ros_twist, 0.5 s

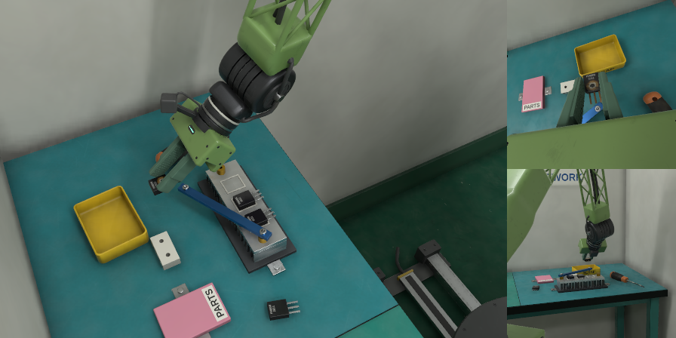R 878 27 95, 61 46 -65, 60 -80 0, 25. Base. Camera 625 533 769, 12 -64 -76, -99 -17 -1

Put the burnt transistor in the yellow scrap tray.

twist: {linear: {x: 0.166, y: 0.087, z: -0.011}, angular: {x: 0.00, y: 0.00, z: 0.00}}
gripper: {position: 0.015}
cmd_vel: {linear: {x: 0.000, y: 0.000}, angular: {z: 0.000}}
